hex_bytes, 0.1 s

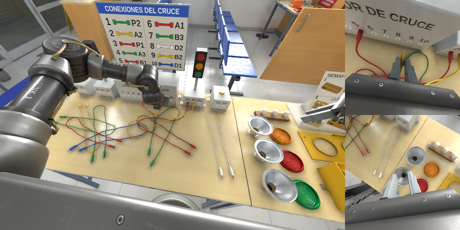R 431 319 251, -25 91 34, 81 0 59, 26. L -64 536 508, 8 84 54, 99 0 -16, 12. Base. Camera 616, 0 78 62, 100 0 0

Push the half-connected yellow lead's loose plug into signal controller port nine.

800800800800800800C3A80C80F862800800800FFF800800800
